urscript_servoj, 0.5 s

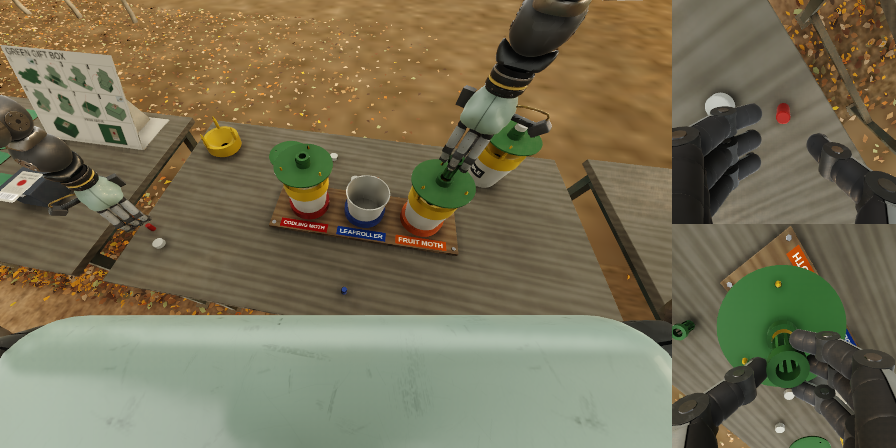R joints 137 43 -130 109 -75 32 8, 492 -270 270, -4 3 -100, -76 64 5, 28, tips 0 -21 144, 23 14 145, 0 25 148, -23 13 145. L joints 116 74 -132 84 -74 9 -40, 461 579 80, -1 0 -100, 75 67 0, 36, tips 0 28 145, 23 -26 147, 0 -26 147, -23 -26 146. Torso joints 697. Base. Head 0 60. Camera 120 1 627, 50 0 -87, 0 -100 0
servoj([2.3973, 0.7504, -2.2639, 1.9001, -1.3103, 0.5667, 0.1431]) # right
rq_move(198) # right
set_thumb([0.000, -0.021, 0.144]) # right
set_index([0.023, 0.014, 0.145]) # right
set_middle([0.000, 0.025, 0.148]) # right
set_ring([-0.023, 0.013, 0.145]) # right
servoj([2.0182, 1.2924, -2.2979, 1.4618, -1.2941, 0.1488, -0.6948]) # left
rq_move(181) # left
set_thumb([0.000, 0.028, 0.145]) # left
set_index([0.023, -0.026, 0.147]) # left
set_middle([0.000, -0.026, 0.147]) # left
set_ring([-0.023, -0.026, 0.146]) # left
set_torso([0.697])
set_base([0.000, 0.000, 0.0000])
set_head([-0.0010, 1.0485])

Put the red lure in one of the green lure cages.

servoj([2.3405, 0.7647, -2.2737, 1.9119, -1.2687, 0.5187, 0.1570]) # right
rq_move(228) # right
set_thumb([0.000, -0.013, 0.142]) # right
set_middle([0.000, 0.011, 0.144]) # right
set_ring([-0.023, 0.012, 0.145]) # right
servoj([1.8053, 1.2942, -2.1793, 1.4302, -1.1957, 0.1137, -0.6936]) # left
rq_move(227) # left
set_thumb([0.000, 0.015, 0.145]) # left
set_index([0.023, -0.015, 0.147]) # left
set_middle([0.000, -0.013, 0.147]) # left
set_ring([-0.023, -0.015, 0.146]) # left
set_torso([0.698])
set_base([0.000, 0.000, 0.0004])
